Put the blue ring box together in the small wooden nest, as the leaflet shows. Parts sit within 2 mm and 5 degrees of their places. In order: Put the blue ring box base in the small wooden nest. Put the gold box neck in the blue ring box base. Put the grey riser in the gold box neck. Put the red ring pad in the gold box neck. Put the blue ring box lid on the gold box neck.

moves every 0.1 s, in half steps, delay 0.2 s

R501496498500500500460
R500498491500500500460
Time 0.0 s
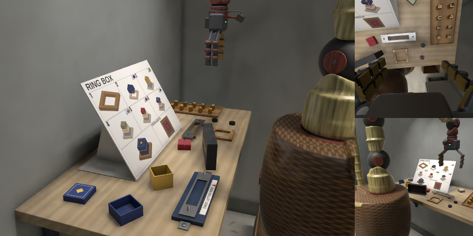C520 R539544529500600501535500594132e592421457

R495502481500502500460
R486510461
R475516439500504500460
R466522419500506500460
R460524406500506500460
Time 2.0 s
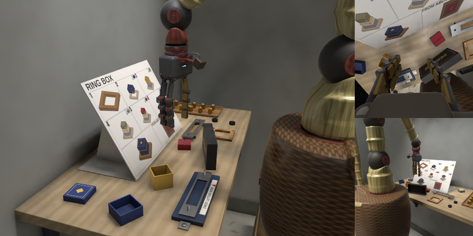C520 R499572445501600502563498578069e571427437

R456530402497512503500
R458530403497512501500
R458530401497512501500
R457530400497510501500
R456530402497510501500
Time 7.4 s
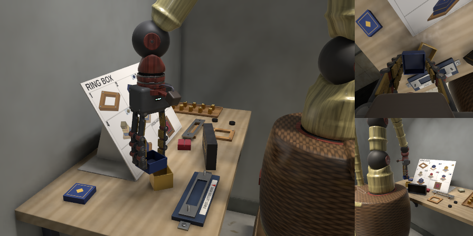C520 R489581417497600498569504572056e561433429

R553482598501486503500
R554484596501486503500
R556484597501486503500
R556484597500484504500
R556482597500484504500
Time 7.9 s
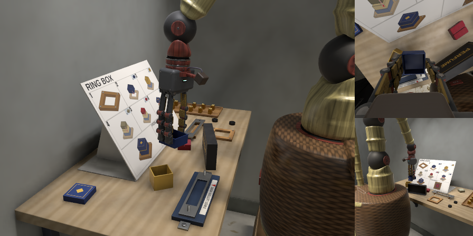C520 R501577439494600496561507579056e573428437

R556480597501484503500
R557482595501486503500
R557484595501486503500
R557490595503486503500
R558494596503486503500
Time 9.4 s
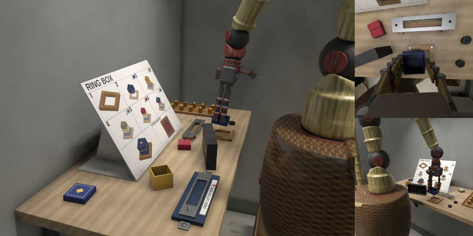C520 R544589503486599491530513594056e587433464

R505512504
R503506499
hold
hold
hold
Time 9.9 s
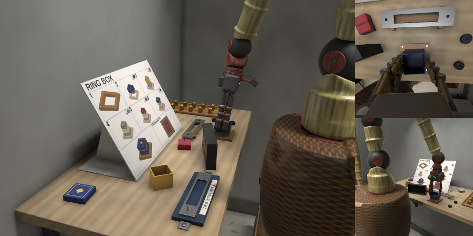C520 R546595506485599492529512595056e585437469

hold
hold
R501498498
R500498496
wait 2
R503496499
hold
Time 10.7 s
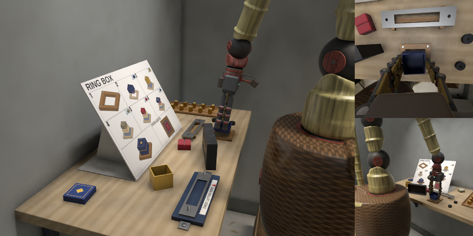C520 R546595505485599492529512595056e585437469

R499496502
R497498503501500498500
R497504503
R500510500
R501512498
R503508499
R504502500
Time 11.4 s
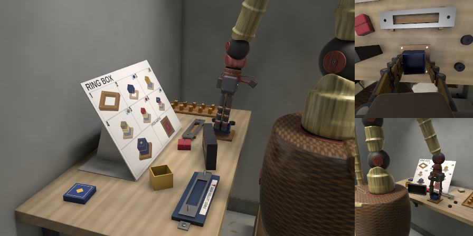C520 R545597506486599492529512595056e584437470

R506500501
R506498501501500498500
R504500500504500495500
R503502499507500488500
R501504498509500484500
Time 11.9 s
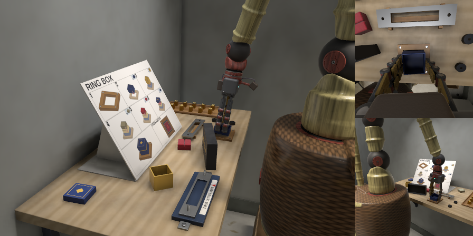C520 R546598506486599492529512595056e583438471

R499506497510500482500
R499506497508498486500
R499508497506498492500
R501510498
hold
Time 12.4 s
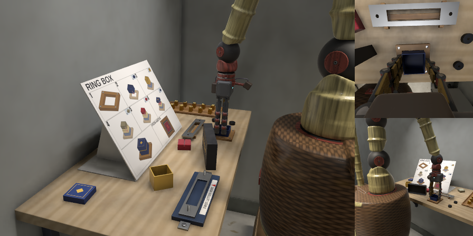C520 R545600506500600500530500595056e576438471

hold
hold
R500500500500500500510
hold
hold
hold
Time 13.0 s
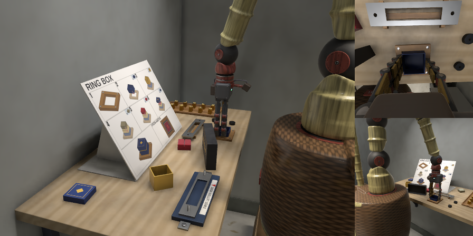C520 R544601506501600501530499595056e575439471

hold
R503496499
hold
hold
R501492498
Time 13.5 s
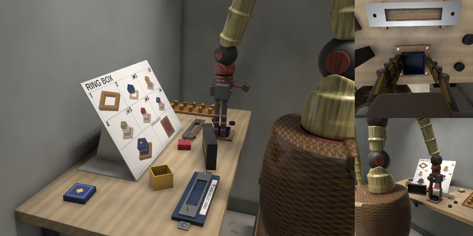C520 R544602506501600500530499595066e575439472

R501482498
R497464497
R493448490
R483432479500496500497
R470422463500490500500
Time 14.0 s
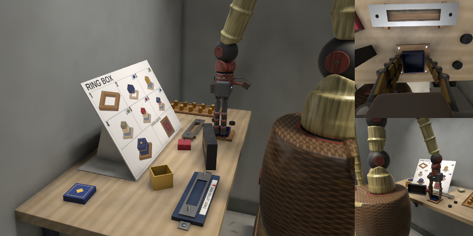C520 R544597505501600500530499595066e578435467

R458422447500486500500
R449430432498484499500
R448448420498482499500
R446464413497482501500
R446478409497480501500
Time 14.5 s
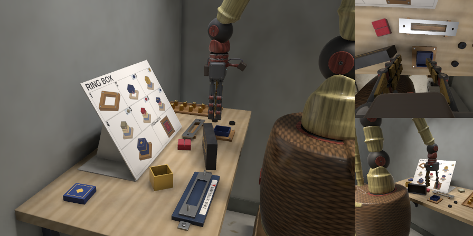C520 R534579493501600501520499598063e584427452

R448488405497478501500
R450496404497478501500
R450498404497478501500
R450498404497476501500
R450496404497476501500
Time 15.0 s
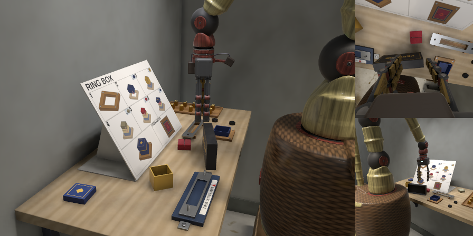C520 R521575472501600502503498600063e582426445

R450496404495478502500
R450496406495478502500
R452504407497478501500
R450512406497480501500
R453522409497482501500
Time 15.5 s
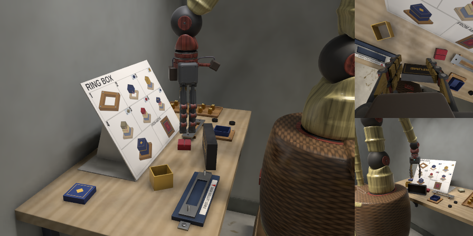C520 R506574444501600501481499598063e573428436

R457532418497486501500
R466538433497488501500
R475540452497492503500
R486534472497494503500
R497526488
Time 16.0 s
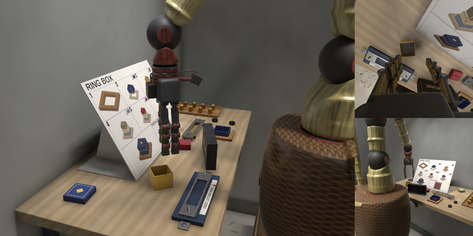C520 R494581425501600501469499595063e562433430

R500514496
hold
hold
R502498501500500500500
R504498502
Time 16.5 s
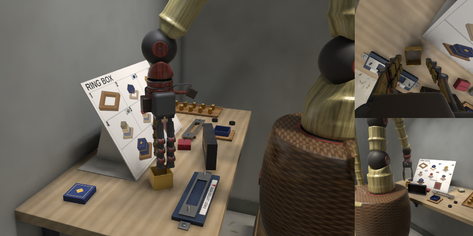C520 R492587421500600500466500594063e557436428

R502500501
R502504501
R503516499
R503528499
R501534498
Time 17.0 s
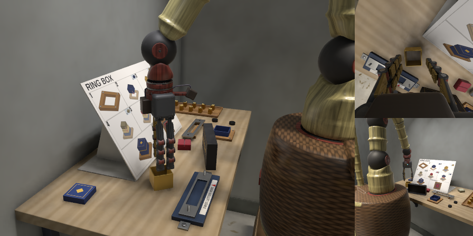C520 R492589421500600500466500594063e556437428

R502532501
R502522501
R504512502
R502504501499500502483
hold
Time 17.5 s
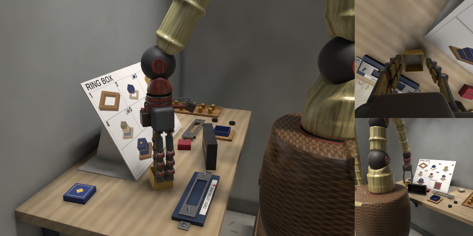C520 R492597420500600500466500594063e551441427

R502498501
hold
hold
hold
hold
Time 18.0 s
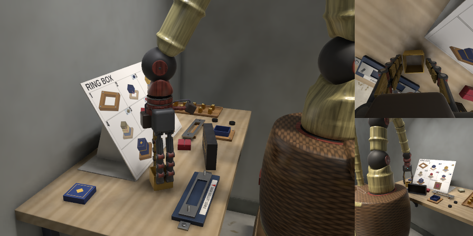C520 R492597420500600500466500594056e550442427

hold
hold
R504498502500500500495
hold
R505498504
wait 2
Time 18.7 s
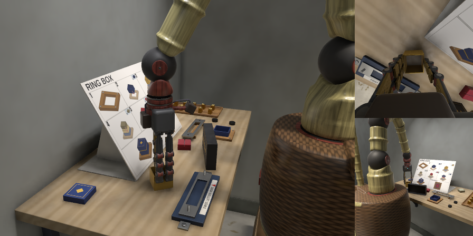C520 R492597420500600500466500594050e551442427

R504498502
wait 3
R504488502
R505476504
R510456517500502500500
R521442536500504500500
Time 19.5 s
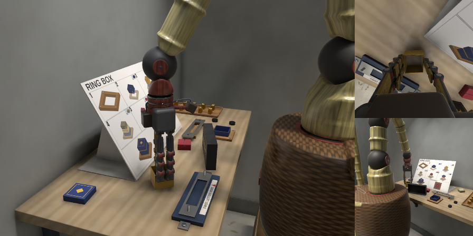C520 R492595421500600500466500594050e552440428

R531434558499508502500
R540438572498512504500
R544444583498516504500
R545450586498518504500
R546456588498518504500
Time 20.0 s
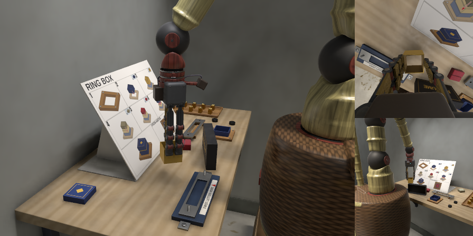C520 R501581436497600498474501597050e568431435

R548462589499520502500
R550468590497522501500
R549474592497522503500
R549476592498522504500
R551478592498522504500
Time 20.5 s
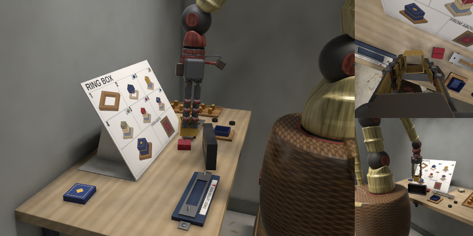C520 R512572456494600496490504599050e582426440

R554482591497522503500
R556490592497522503500
R558502591497520503500
R559514589497520503500
R559528585497520501500
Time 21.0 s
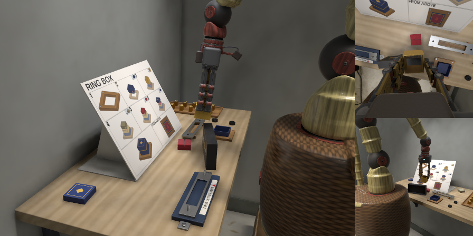C520 R527569482488599493511509599050e593424446

R559538580497518501500e483512549
R556546571499516502500e480518555
R551550562499514502500e481520557
R543548547500510500500
R533542534500508500500
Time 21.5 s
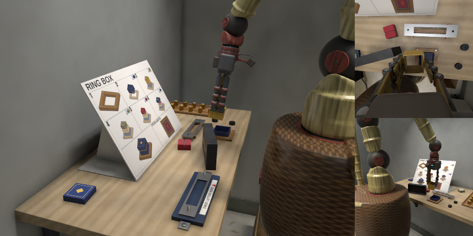C520 R541579501484598491525513596050e591428458

R522532520
R512520512
R505510502
R503506499
hold
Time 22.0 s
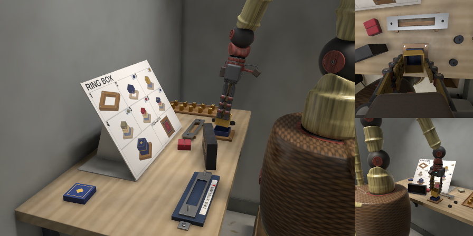C520 R547587507484598491528513595050e589431465

hold
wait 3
R499496497
hold
hold
hold
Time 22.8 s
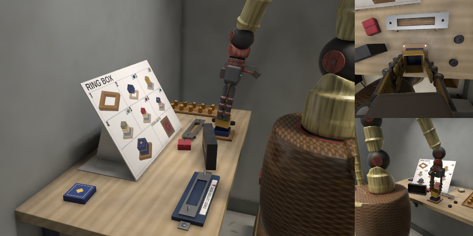C520 R546587507484598492528513595050e588432466

R502504496
R502510496498502499500
R502512496
R501508498
R503502499
R506500501
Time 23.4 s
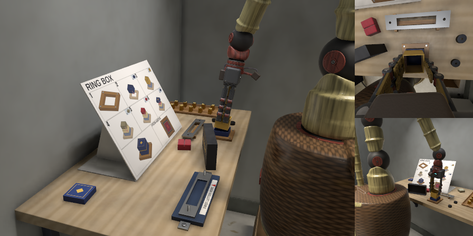C520 R546589506484598491529514595050e587433467

R506498501503500497500
R504500500505500493500
R500502496506500487500
R496504494507500484500
R492504492510500482500
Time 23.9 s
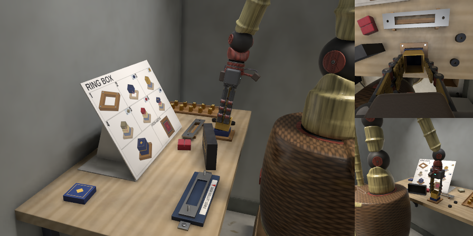C520 R547590507487599493530511595050e585433468

R492506492510500482500
R495508496507500490500
R496514498
R501516498
R503516499
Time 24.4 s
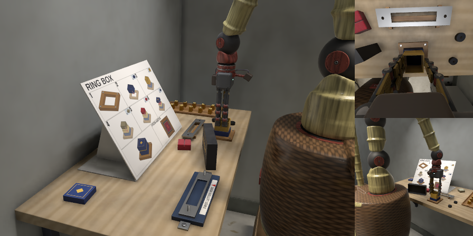C520 R545593506500600499530500595050e579434468

R503512499
R501508498
R500504500
hold
hold
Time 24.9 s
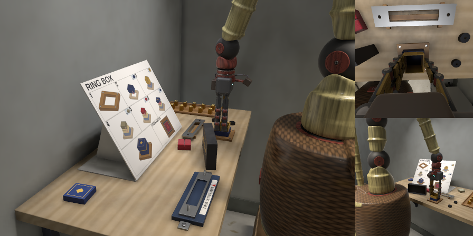C520 R545597505500600499531501595050e577435470

R501500498500500500510
hold
hold
hold
hold
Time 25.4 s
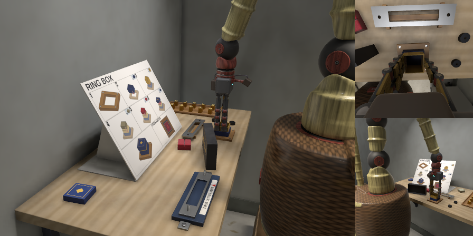C520 R545597505500600500531500595051e577436470

R502496501
R503490499
R503480499
R499466502
R492452508
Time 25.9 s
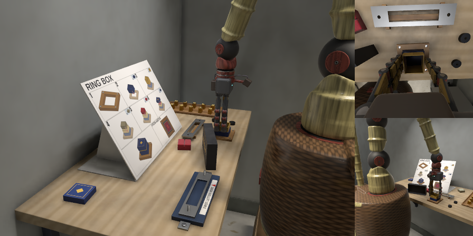C520 R545596506500600499531500595060e578435469

R477446523500504500497
R455446542500510500500
R438458556500518500500
R427470566500524500500
R426482570500526500500
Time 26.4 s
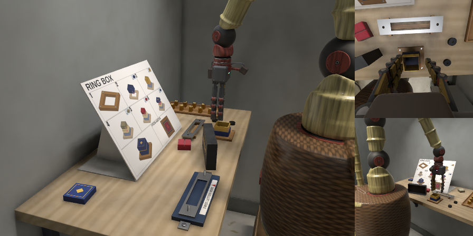C520 R538584512500600500535500594060e579432467

R428490569500528500500
R432496566502530501500
R432498564502530501500
R430498565502530501500
R429496563502530501500
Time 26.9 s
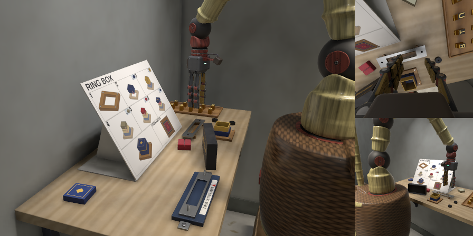C520 R519582530501600499558500582057e568439478

R424500558504530502500
R420506552504528502500
R417516540502526501500
R418526527501522503500
R430534515501518503500
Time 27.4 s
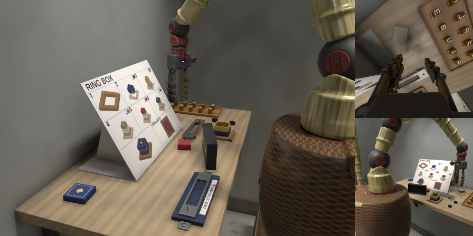C520 R499583547501600500577500564057e555451489

R449536506502514501500
R468530499
R484520497501502503500
R496512498
hold
